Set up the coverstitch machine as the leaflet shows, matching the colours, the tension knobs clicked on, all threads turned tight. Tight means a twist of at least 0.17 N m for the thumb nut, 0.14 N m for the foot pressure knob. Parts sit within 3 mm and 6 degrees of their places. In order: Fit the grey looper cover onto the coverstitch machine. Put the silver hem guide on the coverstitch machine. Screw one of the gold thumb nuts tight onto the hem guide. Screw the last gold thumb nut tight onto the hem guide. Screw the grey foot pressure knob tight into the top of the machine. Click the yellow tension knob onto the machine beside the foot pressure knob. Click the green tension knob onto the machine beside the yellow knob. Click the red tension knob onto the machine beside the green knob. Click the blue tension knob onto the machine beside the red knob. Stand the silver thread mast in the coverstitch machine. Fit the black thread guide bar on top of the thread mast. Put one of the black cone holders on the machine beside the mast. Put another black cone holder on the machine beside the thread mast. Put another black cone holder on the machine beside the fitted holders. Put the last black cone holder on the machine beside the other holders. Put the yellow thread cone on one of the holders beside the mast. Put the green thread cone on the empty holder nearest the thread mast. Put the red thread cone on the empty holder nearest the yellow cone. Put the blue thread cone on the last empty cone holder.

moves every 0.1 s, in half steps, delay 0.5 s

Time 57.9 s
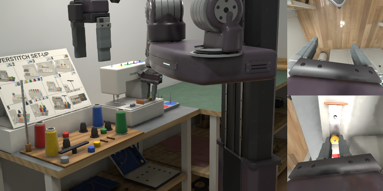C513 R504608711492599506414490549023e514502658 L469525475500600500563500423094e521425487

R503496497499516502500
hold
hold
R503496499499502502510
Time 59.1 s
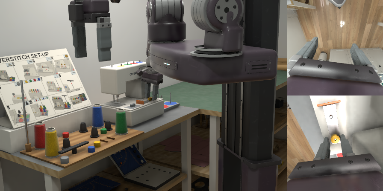C513 R505608711491599506421489560033e514501659 L469525475500600500563500423094e521425487

hold
hold
R500498496
hold
hold
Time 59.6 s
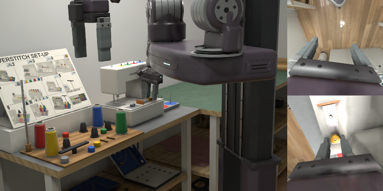C513 R505608711491599506421489560032e514502659 L469525475500600500563500423094e521425487

hold
R501482498
R500466496
R496462483501498498500
R491472467501496498506
R480480445500488500500
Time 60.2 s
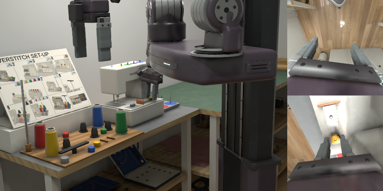C513 R505608711491599506421489560032e514501658 L469525475500600500563500423094e521425487

R469490426498480499500
R458496413496472494500
R451502410495468492500
R445504410495464492500
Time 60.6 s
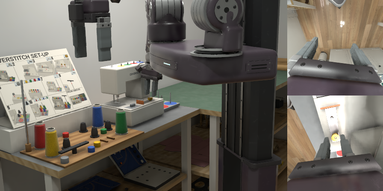C513 R504601708492599507420490559038e513493657 L469525475500600500563500423094e521425487

R442506411496464494500
R439506414498464495500
R434508417498462495500
R425510426499462497500
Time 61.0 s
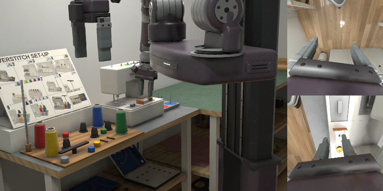C513 R496601691494600504410493543038e507485652 L469525475500600500563500423094e521425487

R419512432499462497500
R415512437498464499500
R413514443497464501500
R410514444499464502500
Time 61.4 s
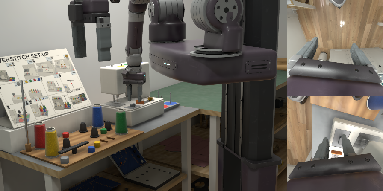C513 R483602674499600501402499518038e495482645 L469525475500600500563500423094e521425487

R410514444499462502500
R409512446499462502500
R409512446499464502500
R408514445499464502500
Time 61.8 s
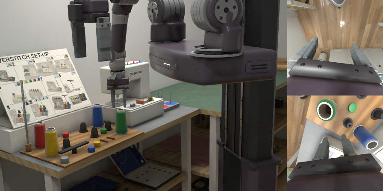C513 R462606659500600500401500487038e481484638 L469525475500600500563500423094e521425487

R411514447499464502500
R409514446499462502500
R409514446499462502500
R409516446499462502500
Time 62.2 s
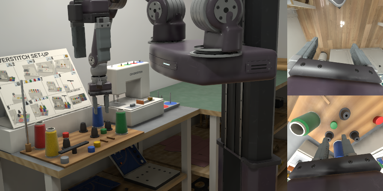C513 R443609647500600501408501461038e468488629 L469525475500600500563500423094e521425487

R411518447499464502500
R416524451499468502500
R427530457500476500500
R448532469500484500500
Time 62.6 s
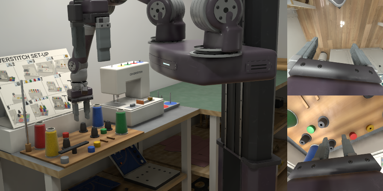C513 R426612637500600500420501440038e458495620 L468525475500600500563500423094e521425487

R469528481
R486516492
hold
hold
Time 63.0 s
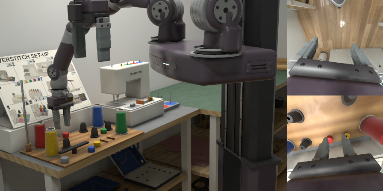C513 R409617627501600500436501423038e450507611 L469525475500600500563500423094e521425487

hold
hold
hold
hold
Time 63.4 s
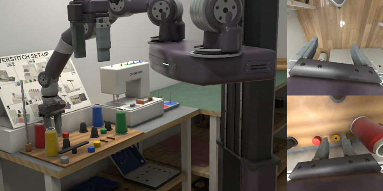C513 R404622625501600500438501422038e449513609 L469525475500600500563500423094e521424487

R504498501
hold
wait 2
R502506494499498502500
R503516493
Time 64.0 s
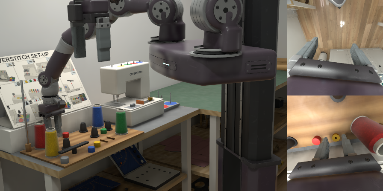C513 R404622625501600500438501422038e449513609 L469525475500600500563500423094e521425487

R502522494
R501522496
R501518498
R503510499501500503500
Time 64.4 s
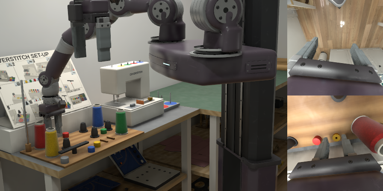C513 R404623624500600500438500421038e449514609 L469525475500600500563500423094e521424487

hold
hold
hold
R503498499500500500477
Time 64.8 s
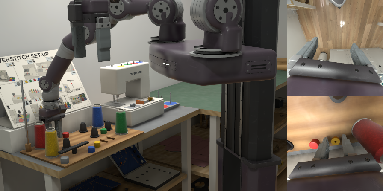C513 R404628624500600500439500421038e450519609 L469525475500600500563500423094e521425487

hold
hold
hold
hold
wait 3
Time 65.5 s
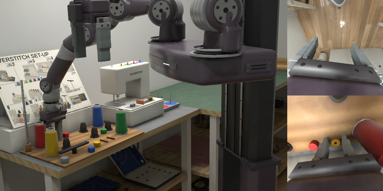C513 R404628624499600500439500421038e450519609 L469525475500600500563500423094e521425487

hold
R501498498500500500492
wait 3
R506480500
R513462505500502500500
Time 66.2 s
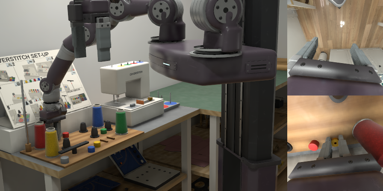C513 R404628624499600500439500421022e450520609 L469525475500600500563500423094e521424487

R532454517500508500500
R552456526498516499500
R570460535498526499500
R580466542498534499500
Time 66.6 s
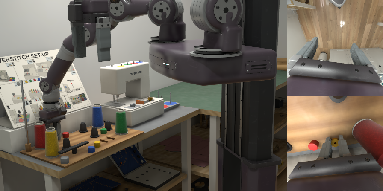C513 R405627624499600500439500421022e450518609 L469526475500600500563500423094e521425487

R585472546501538498500e539454537 Le499500497
R586476548501540498500
R586478548501540498500
R585478546501538498500
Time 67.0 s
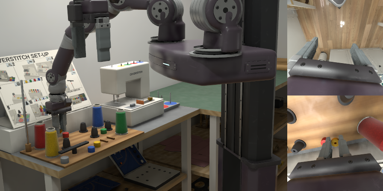C513 R414618629499600500430499428022e453504614 L469525475500600500563500423094e521424487

R587478546501538498500
R586480548499540497500
R586480548498540499500
R586480548500540500500
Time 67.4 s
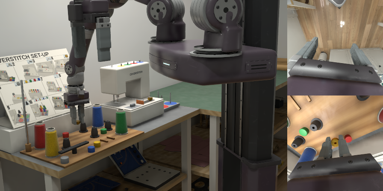C513 R431613640499600500413499451022e461495622 L469525475500600500563500423094e521425487

R586480548501540498500
R585480548501538498500
R586480548501538498500
R586480550501538498500
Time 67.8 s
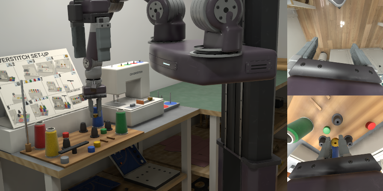C513 R449609650499600499403499477022e471488630 L469525475500600500563500423094e521425487

R584480556501540498500
R578480558501540498500
R571482566502540501500
R566484575501540503500
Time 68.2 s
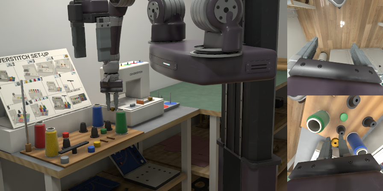C513 R466605660499600499400499505022e483484638 L469525475500600500563500423094e521425487

R557486580501538503500
R550490581503538503500
R541498578504532501500
R532508572502524501500
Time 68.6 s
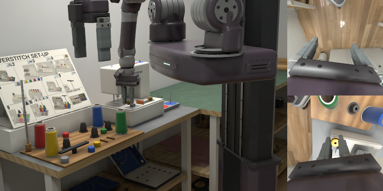C513 R483601673498600500406498534022e495481645 L469525475500600500563500422094e521425487

R520516553502512501500
R512518535503506499500
R504512517503502499500
hold
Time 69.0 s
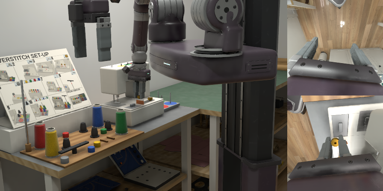C513 R493600690496600501418496557022e505485651 L469525475500600500563500423094e521425487

R501498498
hold
hold
R497500501
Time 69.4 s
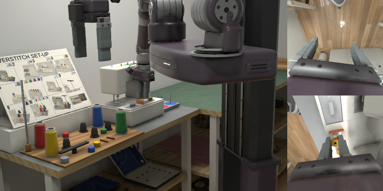C513 R496604698496600502422496562022e507491655 L469525475500600500563500423094e521425487

R492502503
R493504502
R498508499
R501510498
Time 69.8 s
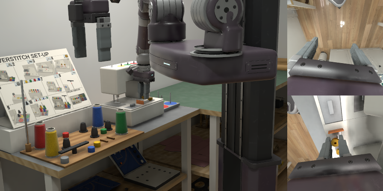C513 R496604698496600502422496562022e507491654 L469525475500600500563500423094e521425487

R501510498
R501510496
R501508496
R503504499
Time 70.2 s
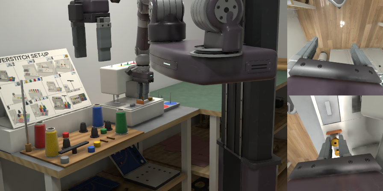C513 R495605699496600502421496562022e506493655 L469525475500600500563500423094e521425487

hold
hold
hold
R502498501
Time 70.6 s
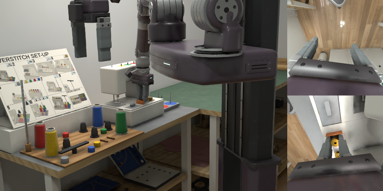C513 R495607699497600502421496562022e506495655 L469525475500600500563500423094e521425487

hold
hold
hold
R501498498
hold
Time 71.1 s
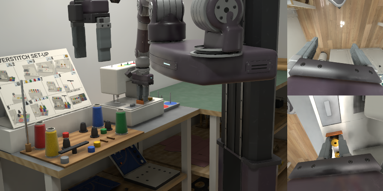C513 R495607699496600502421496562022e506495655 L469525475500600500563500423094e521425487

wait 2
R503498499500500500510
R503498499500500500506
hold
R499500504507500509500
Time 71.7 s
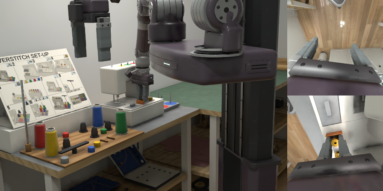C513 R495607699496600502421496562022e506495655 L469525475500600500563500423094e521425487

R497504507513500516500
R497502503510500512500
R493500495
R500498489
R509498488
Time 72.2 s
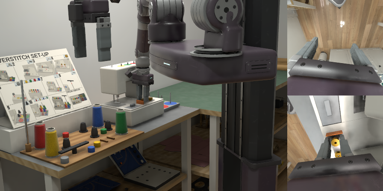C513 R495607699496600503421495562028e507495655 L469525475500600500563500423094e521425487

R528500504
R541498527
R528498528
R502498518
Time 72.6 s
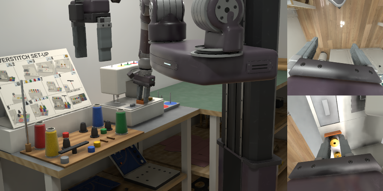C513 R494608699489599508422486561029e508494654 L469525475500600500563500423094e521425487

R477498493
R465498467
R478498462
R500498477
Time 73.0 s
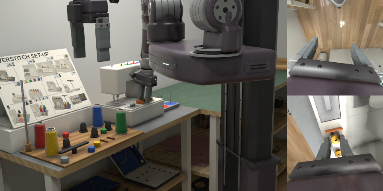C513 R499608703489599509422486561029e512496656 L468526475500600500563500423094e521425487

R526498504
R543500527
R529500530
R504500519
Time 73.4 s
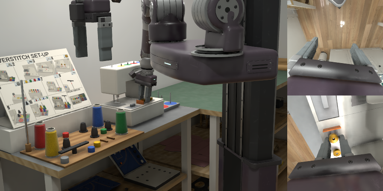C513 R495608700489599508422486561029e508494654 L469525475500600500563500422094e521425487

R477496493
R464496465
R476498461
R500498477
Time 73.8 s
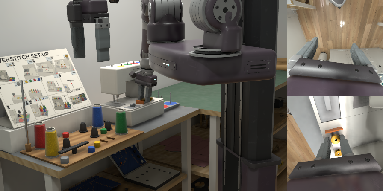C513 R499608703488599509422485561029e512496656 L468526475500600500563500423094e521425487

R528498504
R543500527
R527500530
R504500519
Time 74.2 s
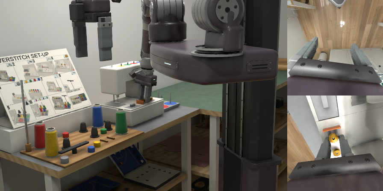C513 R495608700489599508422486561029e508494654 L469525475500600500563500422094e521425487

R477496493
R464498465
R478498464
R500498478
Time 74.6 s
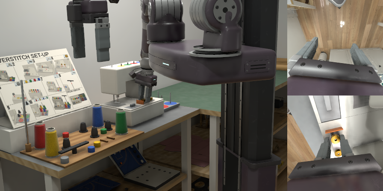C513 R499608703488599508422486561028e511496656 L468525475500600500563500423094e521425487

R528498504
R543498527
R529500530
R501500520
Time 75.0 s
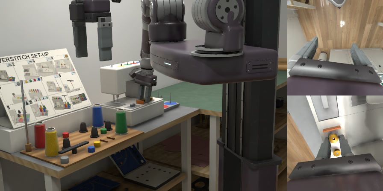C513 R495608700489599508422486561029e508494654 L469525475500600500563500422094e521425487

R477496493
R464496465
R478498462
R498498478502500501500
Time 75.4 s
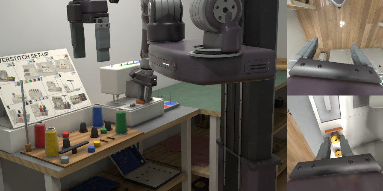C513 R499608703489599509422486561029e511496656 L468526475500600500563500423094e521425487

R526498504
R543498527
R529500530
R503500520
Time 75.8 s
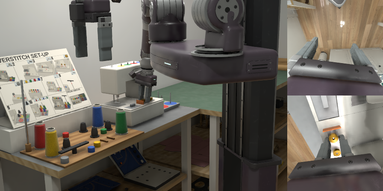C513 R495608700489599508422486561029e508494654 L469525475500600500563500422094e521425487

R477496493
R464496465
R478498462
R500498478
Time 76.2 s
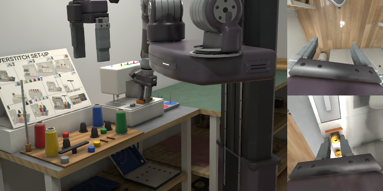C513 R499608703488599509422485561029e512496656 L468526475500600500563500423094e521425487

R526498504
R543498527
R529500530
R504500519
